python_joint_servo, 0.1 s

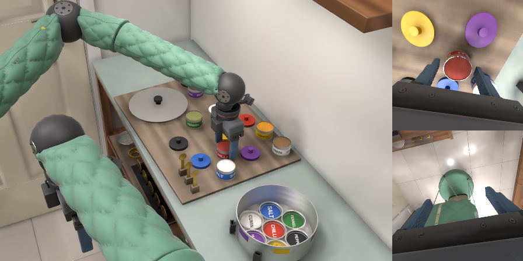R joints 130 45 -87 144 -48 86 -82, 348 -100 261, 0 0 -100, 0 -100 0, 110. L joints 112 36 -116 93 107 -76 52, 842 171 49, 0 0 -100, 0 -100 0, 72. Torso joints 467. Base. Camera 283 -725 975, 35 69 -63, 89 -45 1
right.servo_j([2.276, 0.784, -1.511, 2.507, -0.832, 1.501, -1.431])
right.gripper.move(0.110)
left.servo_j([1.949, 0.625, -2.027, 1.631, 1.862, -1.328, 0.907])
left.gripper.move(0.072)
torso.move(0.467)
base.move(0.000, 0.000, 0.000)

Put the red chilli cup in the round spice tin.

left.servo_j([1.945, 0.626, -2.027, 1.632, 1.859, -1.325, 0.908])
